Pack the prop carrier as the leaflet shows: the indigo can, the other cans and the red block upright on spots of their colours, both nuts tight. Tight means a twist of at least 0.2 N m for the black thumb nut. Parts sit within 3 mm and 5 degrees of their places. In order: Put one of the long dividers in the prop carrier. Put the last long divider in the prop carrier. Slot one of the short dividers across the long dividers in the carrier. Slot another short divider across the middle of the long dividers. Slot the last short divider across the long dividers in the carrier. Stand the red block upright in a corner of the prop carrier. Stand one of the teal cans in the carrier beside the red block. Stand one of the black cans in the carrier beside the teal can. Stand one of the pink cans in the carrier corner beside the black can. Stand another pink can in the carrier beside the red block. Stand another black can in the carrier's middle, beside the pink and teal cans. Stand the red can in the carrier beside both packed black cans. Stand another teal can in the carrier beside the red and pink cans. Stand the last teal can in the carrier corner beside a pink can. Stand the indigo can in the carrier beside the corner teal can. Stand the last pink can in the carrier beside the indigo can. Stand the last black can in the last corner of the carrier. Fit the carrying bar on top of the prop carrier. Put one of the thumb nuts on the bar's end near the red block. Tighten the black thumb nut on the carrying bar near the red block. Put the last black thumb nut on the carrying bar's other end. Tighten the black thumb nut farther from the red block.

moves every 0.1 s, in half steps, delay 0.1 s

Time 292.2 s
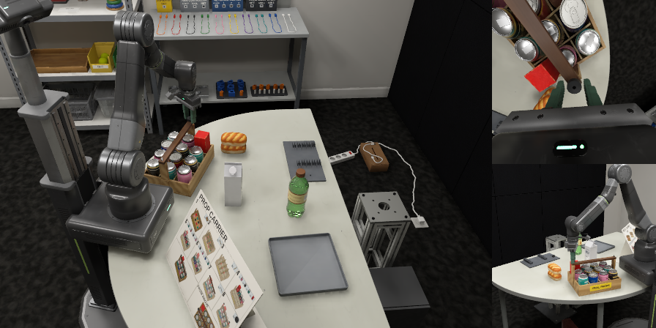C541 R441753616500600500414500550036e413627558

R501498497500468500500
R501498497500492500500
R499500498500510500500
R501500497500550500500
R501500497500588500500
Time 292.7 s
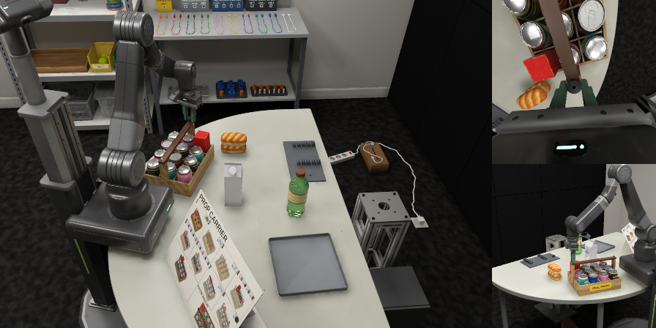C541 R441753616500600500424500565026e413627558

R501500497500606500500
R501500497500610500500
R501500497500610500500
R501500497501608502500
R501500497501608502500
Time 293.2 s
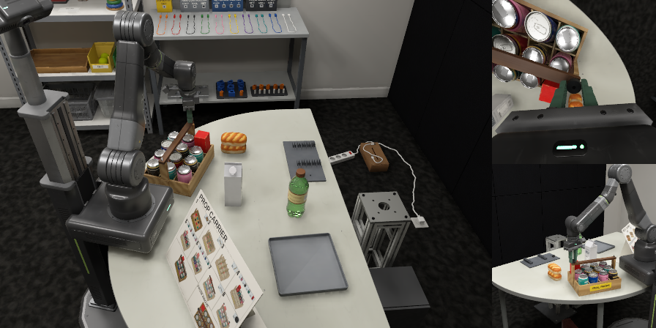C541 R441753616500600501516499599026e413627558

R501500497500610500500
R501500497498610501500
R501500497498608501500
R501500497500608500500
R501500497501610502500
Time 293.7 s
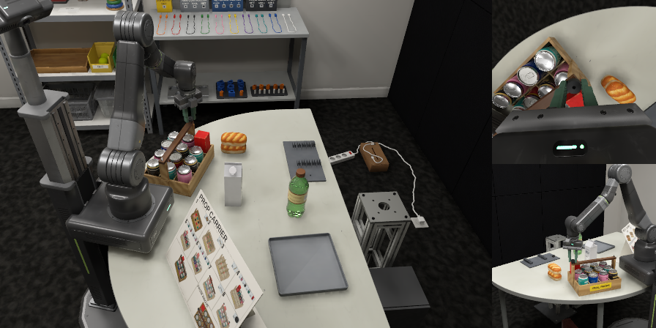C541 R441753616500600501593500537026e413627558

R500500496501610502500
R500500496500610500500
R500500496499608503500
R500500496499608503500
R500500496499610503500
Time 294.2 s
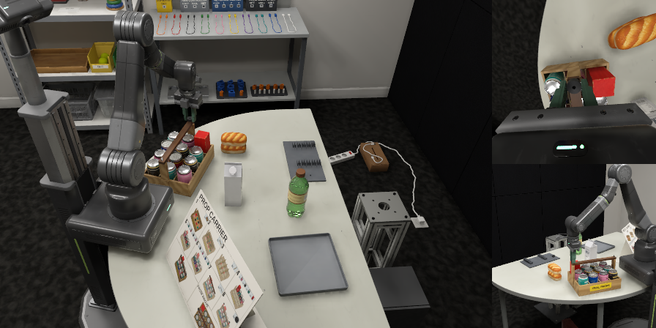C541 R441753616500600500580500439026e413627558

R500500496500610500500
R500500496500610500500
R500500496501608502500
R499500498501608502500
R499500498501610502500
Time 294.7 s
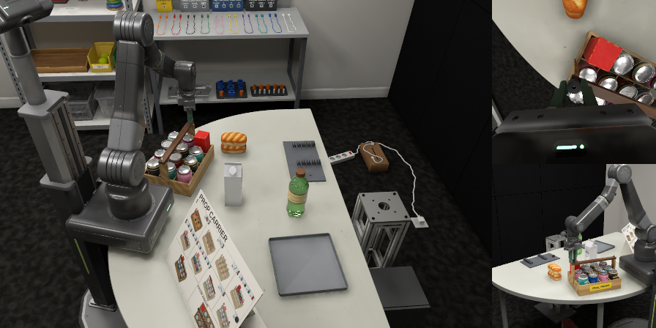C541 R441753616500600500499500400026e413627558

R499500498501610502500
R499500498501610502500
R499500498500608500500
R501500497498608501510
R501500497501610502509
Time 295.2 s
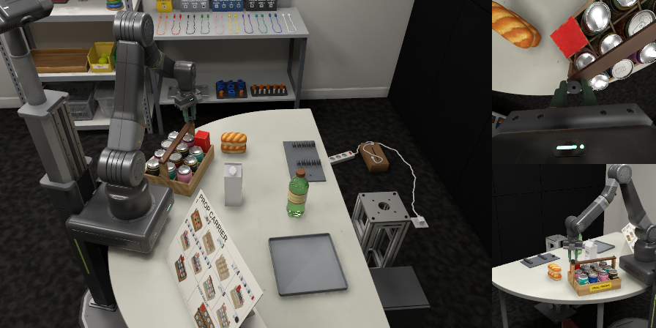C541 R441753616500600500414500449026e413627558

R501500497501602502500
R499500498500564500500
R499498498500522500500
hold
hold
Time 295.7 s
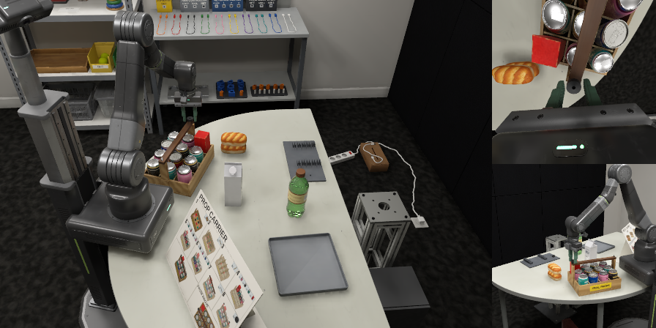C541 R441753616500600500400500496035e413627558

hold
hold
R502500499500494500500
R502500499500482500500
R501498497500448500500
R499498498500412500500
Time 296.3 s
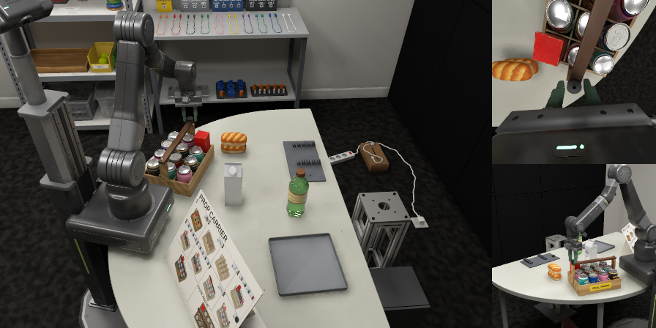C541 R441753616500600500405500468035e413627558

R499498498502396499500
R499500498502394499500
R501500497500392500500
R501498497500392500500
R501498497500392500500
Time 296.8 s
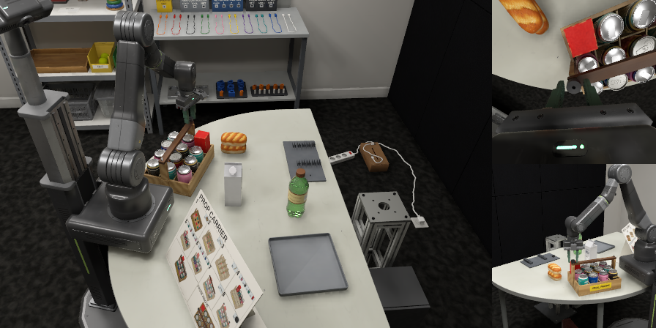C541 R441753616500600500477500403035e413627558

R501498497500392500500
R499500498502392499500
R499500498502394499500
R499498498499394498500
R502498499499392498500
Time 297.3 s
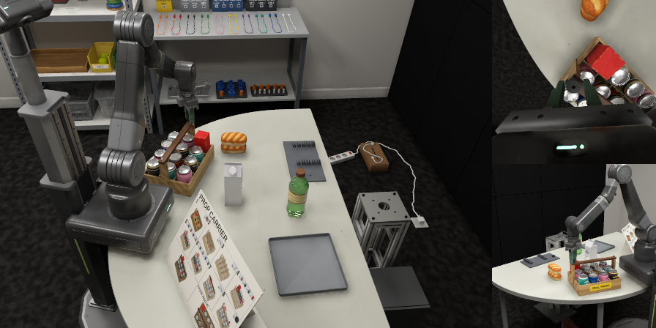C541 R441753616500600500570500429035e413627558

R501500497500392500500
R501500497500392500500
R499498498500392500500
R499498498500394500500
R501498497502394499500
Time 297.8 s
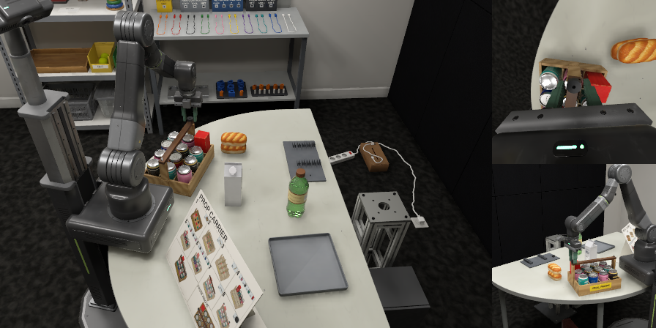C541 R441753616500600500599500513035e413627558

R501498497502392499500
R501498497500392500500
R499500498500392500500
R499500498500392500500
R501498497502394499500
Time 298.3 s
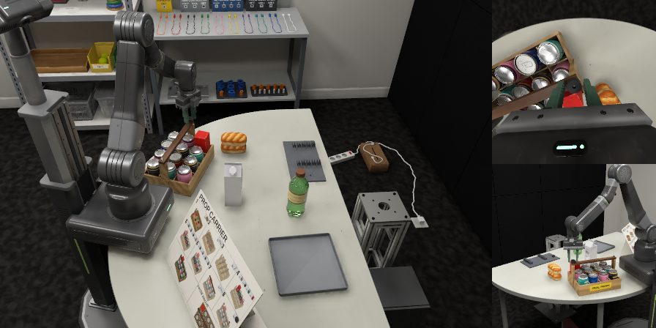C541 R441753616499600500541500591035e413627558

R502498499502394499500
R501500497501392497500
R499500498499392498500
R499498498500392500500
R500498500500392500500
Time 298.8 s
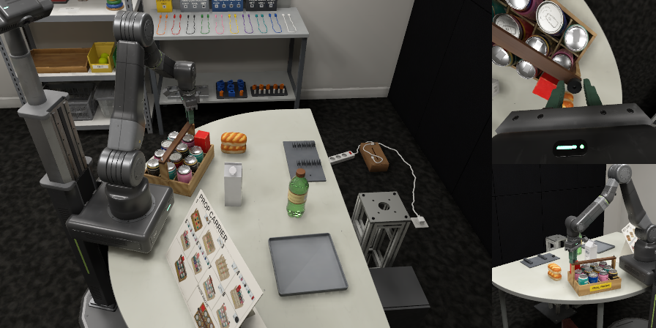C541 R441753616500600500436500577035e413627558

R501498497502400499482
R501500497500432500500
R501500497500468500500
hold
R499498498500510500500
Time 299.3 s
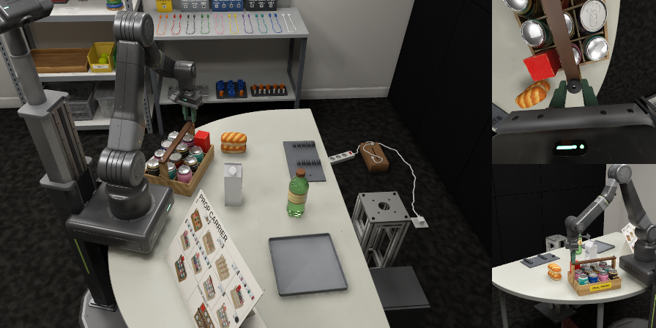C541 R441753616500600500410500544026e413627558

R501498497501550502500
R501498497501588502500
R501498497500606500500
R501498497500610500500
R501498497500610500500
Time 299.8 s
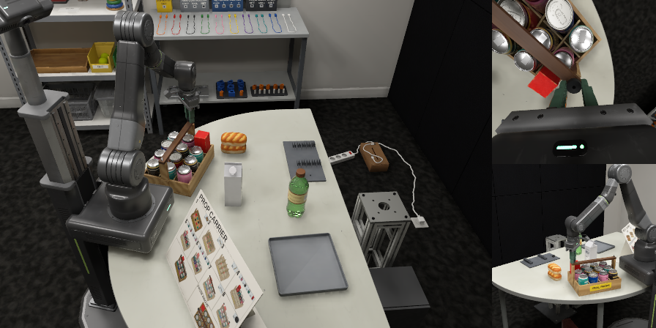C541 R441753616500600500466499594026e413627558

R501498497500608500500
R501498497500608500500
R501498497500610500500
R501498497501610502500
R501498497501608502500
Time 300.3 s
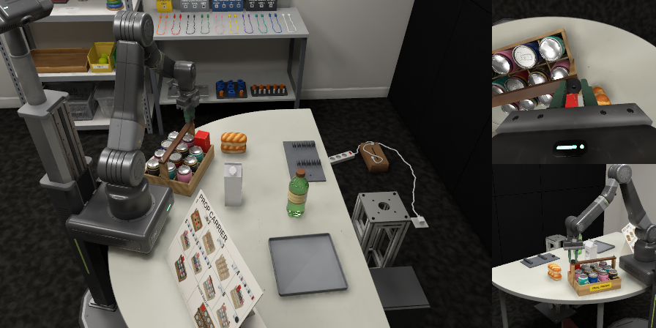C541 R441753616500600501570500571026e413627558

R501498497501608502500
R501498497498610501500
R501498497498610501500
R501498497501610502500
R501498497501608502500
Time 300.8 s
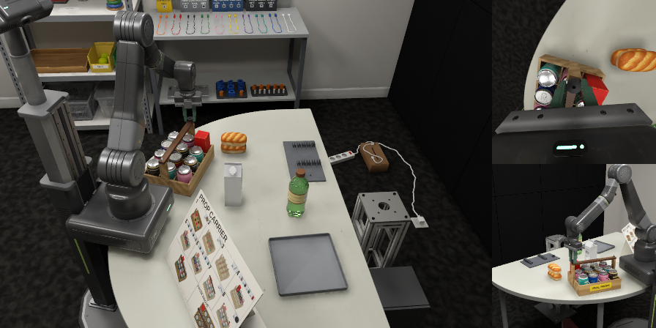C541 R441753616500600500599500486026e413627558

R501498497501608502500
R501498497501610502500
R501498497501610502500
R501498497501608502500
R501498497501608502500
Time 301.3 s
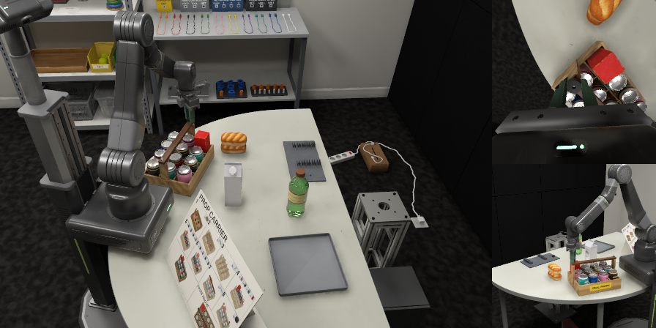C541 R441753616500600500540500408026e413627558

R501498497501610502500
R501498497501610502500
R501498497501610502500
R501498497500610500500
R501498497500608500500
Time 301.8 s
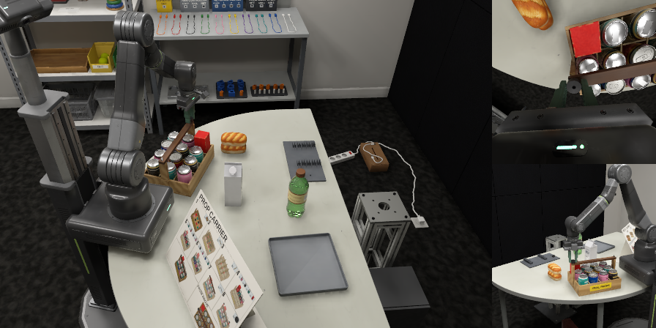C541 R441753616500600500441500419026e413627558

R501498497500608500510
R501498497500610500509
R501498497501602502500
R501498497501562502500
R501498497500522500500
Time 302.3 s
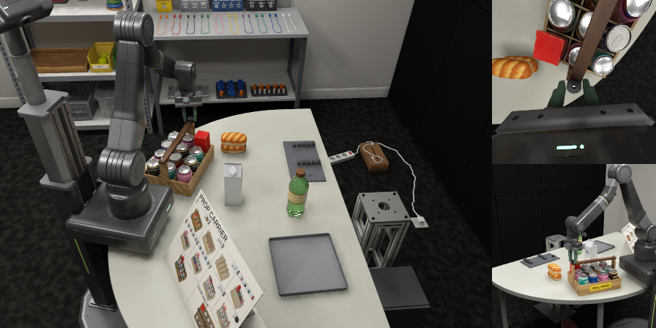C541 R441753616500600501400500494036e413627558

hold
hold
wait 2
R499500498500494500500
R499500498500482500500
R499498498500448500500
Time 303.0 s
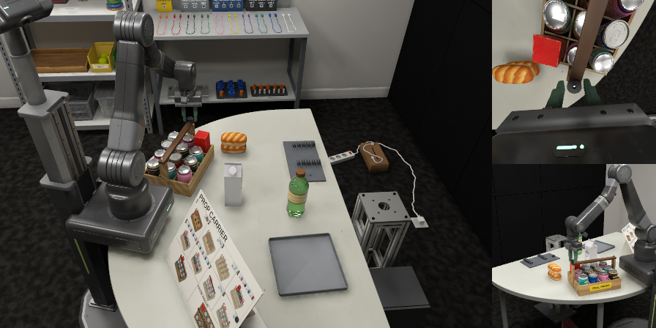C541 R441753616500600501400500492035e413627558

R501498497500412500500
R501498497500396500500
R501500497500394500500
R499500498500392500500
R499498498500392500500
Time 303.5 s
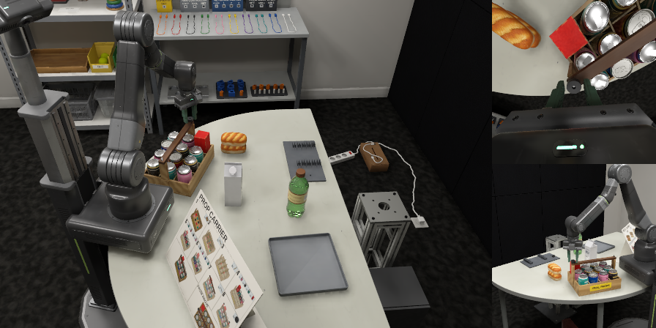C541 R441753616500600500449500414035e413627558

R499498498500392500500
R501498497502392499500
R501498497502392499500
R501498497500394500500
R500500500500394500500
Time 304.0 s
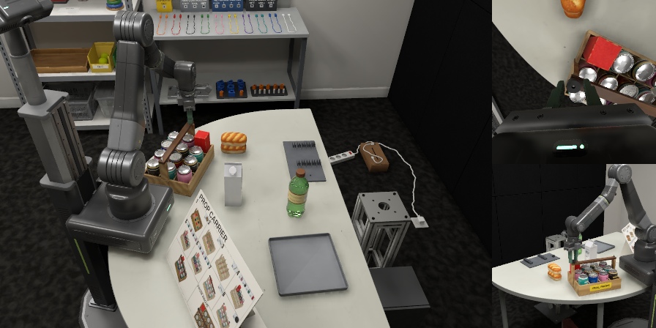C541 R441753616500600501537501407035e413627557

R500500500500392500500
R501498497500392500500
R501498497500392500500
R501498497502392499500
R499500498502394499500
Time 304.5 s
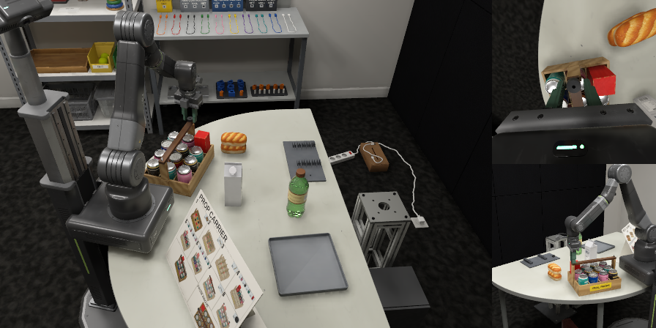C541 R441753616499600500598501483035e413627558

R499500498501394497500
R501500497499392498500
R501498497500392500500
R501498497500392500500
R499498498502392499500
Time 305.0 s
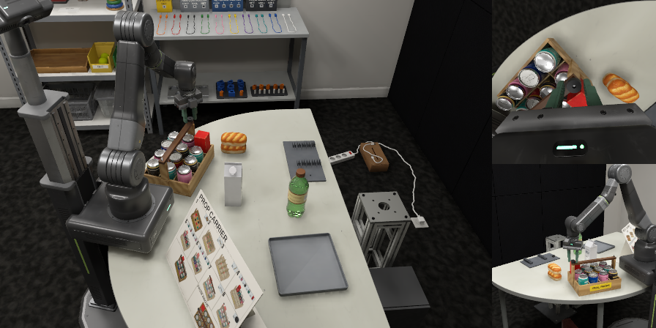C541 R441753616500600500567500574035e413627558

R499498498502392499500
R501498497500394500500
R501500497500394500500
R500500500502392499500
R499498498502392499500
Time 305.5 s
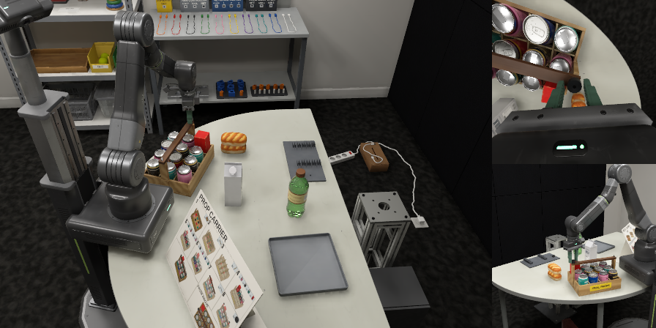C541 R441753616499600500472500596035e413627558

R501498497499392498500
R501500497500400500482
R499500498500432500500
R501498497502466499500
R501498497502490499500
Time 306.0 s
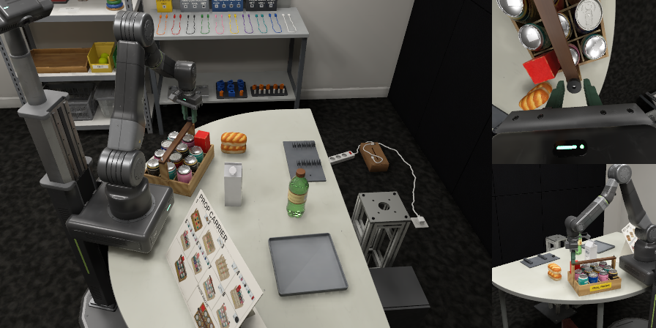C541 R441753616500600500411500545035e413627558

R501498497500510500500
R501498497500552500500
R501498497500590500500
R501498497501606502500
R501498497501608502500
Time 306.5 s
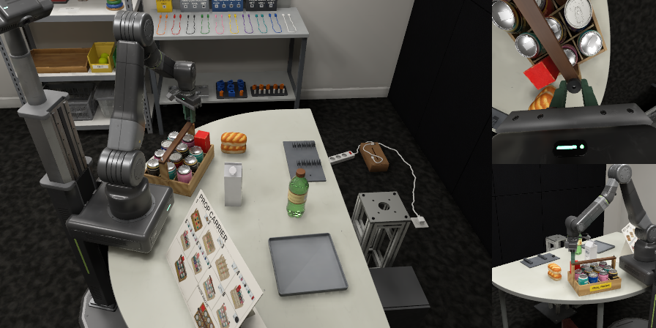C541 R441753616500600501447500585026e413627558

R501498497501608502500
R501498497500610500500
R501498497500610500500
R501498497501610502500
R501498497501608502500
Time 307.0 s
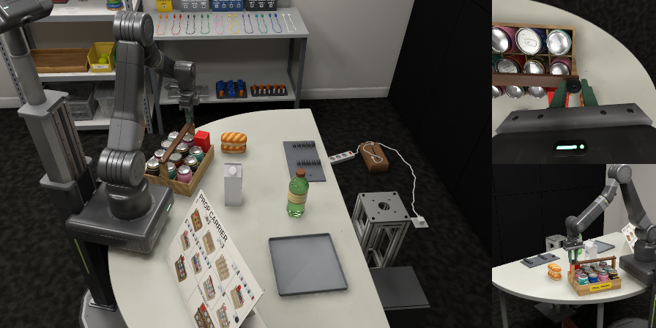C541 R441753616500600501536499593026e413627558

R501498497498608501500
R501498497498610501500
R500498496501610502500
R500498496501608502500
R500498496499608503500
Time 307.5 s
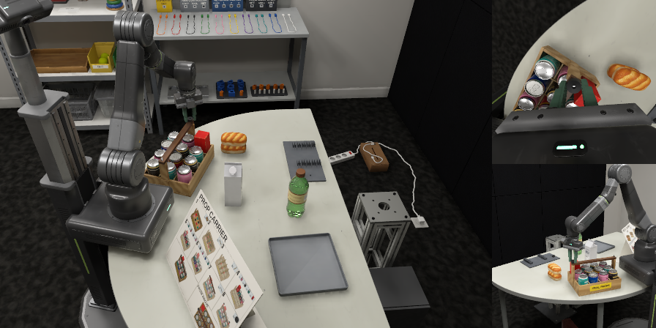C541 R441753616500600501600500507026e413627557

R500498496499610503500
R500498496499610503500
R500498496499610503500
R500498496499610503500
R499498496501608502500
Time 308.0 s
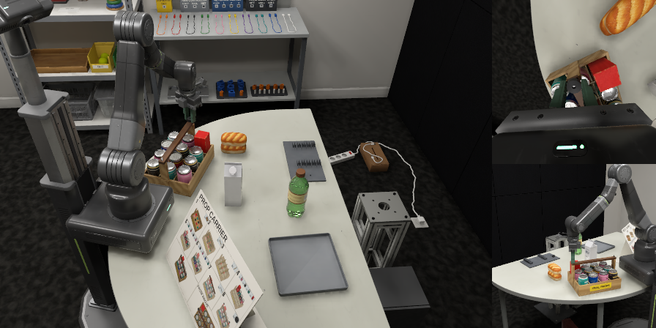C541 R441753616500600500565500424026e413627558

R499498496500608500500
R499498496501610502500
R499498498501610502500
R499498498501608502500
R499498498501608502500
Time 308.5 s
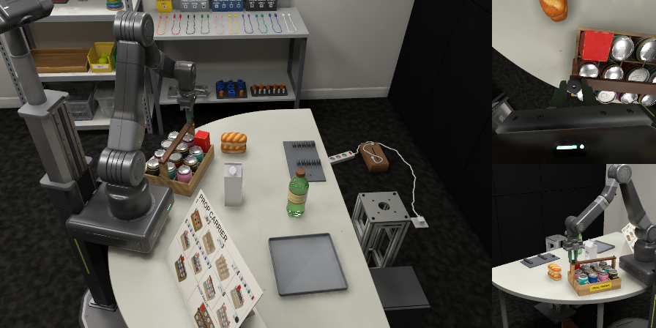C541 R441753616500600501459501409026e413627558

R499498498501610502500
R499498498500610500510
R499498498498610501509
R499498498501602502500
R499498498501562502500
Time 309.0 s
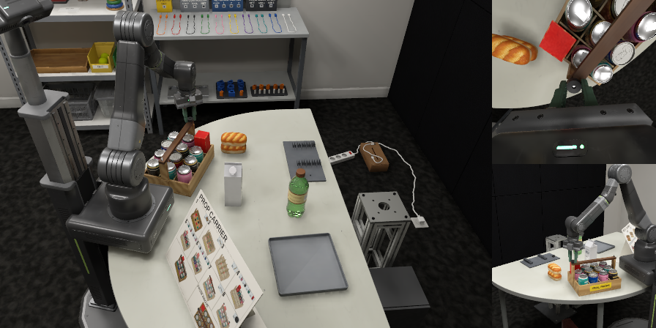C541 R441753616500600500401500486029e413627558

R501498497500522500500
R501500497500504500500
hold
hold
hold
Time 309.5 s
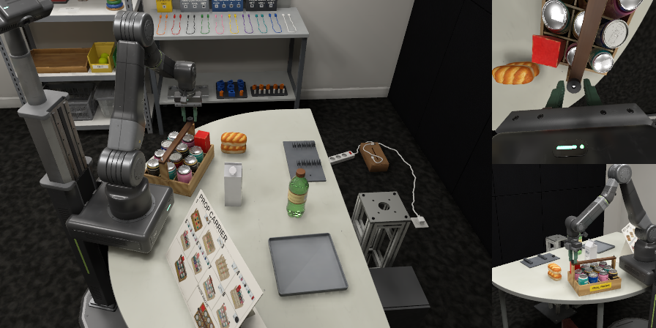C541 R441753616500600500400500496035e413627558

R501498497500494500500
R501498497500482500500
R500500500500448500500
R500500500500412500500
R499498498500396500500
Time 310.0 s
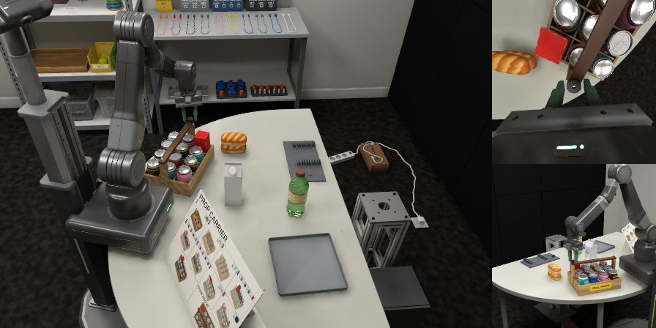C541 R441753616500600500413500450035e413628558

R501498497502392499500
R501498497502392499500
R501498497500392500500
R499500498500392500500
R499500498500394500500
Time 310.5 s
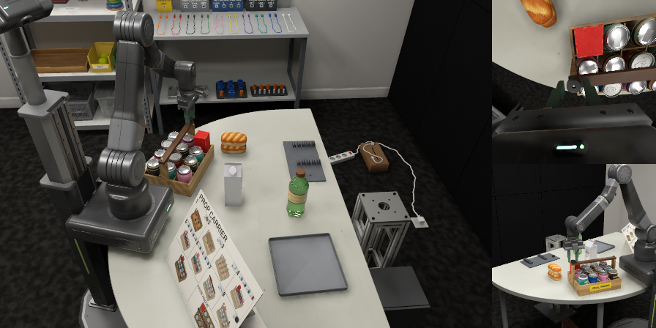C541 R441753616500600500497500400035e413627558

R501498497500394500500
R501498497500392500500
R501500497502392499500
R499500498502392499500
R499498498500392500500
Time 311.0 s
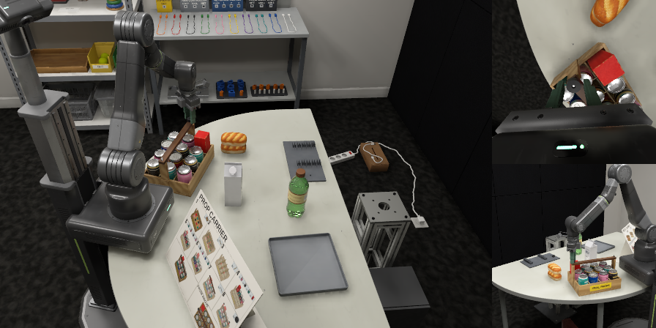C541 R441753616500600501583501445035e413627558

R501498497499392498500
R501498497499394498500
R499498498500394500500
R500500500500392500500
R502500499502392499500
